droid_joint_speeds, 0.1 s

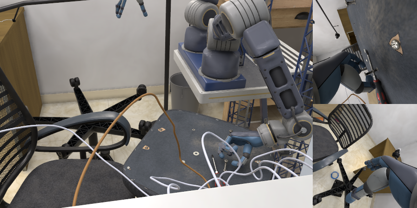R joints -19 -14 10 132 -29 32 50, 521 8 951, 0 0 -100, 100 0 0, 81, tips 13 -10 103, 18 89 104, 3 90 105, -11 90 102. L joints 72 58 -32 106 -100 -93 -49, 332 579 687, 69 41 -60, -54 84 -4, 16, tips 14 -20 90, 14 -59 92, 5 -37 62, -8 -34 55. Torso joints 359. Camera 651 1224 1289, -16 -84 -51, -98 18 1

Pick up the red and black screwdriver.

[0.00, 0.00, 0.00, 0.00, 0.00, 0.00, 0.00, 0.00, 0.000, 0.000, 0.000, 0.000, 0.000, 0.000, 0.000, 0.000, 0.000, 0.000, 0.000, 0.000, -0.01, -0.20, -0.08, 0.11, -0.11, -0.05, 0.05, 0.80, 0.000, 0.009, 0.000, 0.000, 0.000, 0.000, 0.000, 0.000, 0.000, 0.000, 0.000, 0.000, 0.000]
